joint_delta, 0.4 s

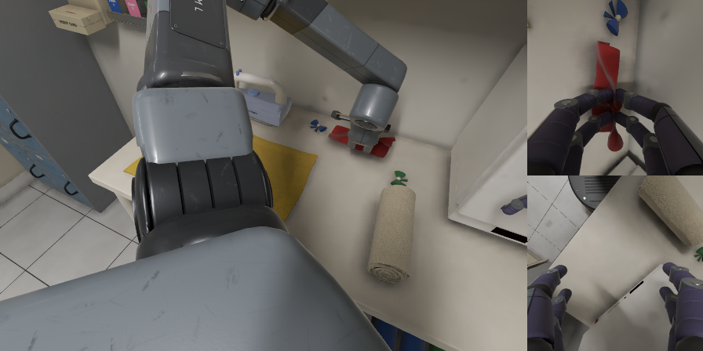R joints 92 13 -83 91 92 -97 -12, 608 105 198, 0 0 -100, 0 100 0, 151, tips 22 -87 176, 22 87 176, -22 87 176, -22 -87 176. L joints -10 116 -16 112 -124 47 93, 567 575 67, 47 46 -76, 54 53 65, 0, tips 22 7 176, 22 -11 175, -22 -11 176, -22 7 176. Torso joints 664. Head 71 49. Camera 75 74 603, 21 62 -75, 95 -32 0

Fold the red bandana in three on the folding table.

R501499500499500499500500 L447446551569283652674500t500476487i500532483m500533482r500466480 T499
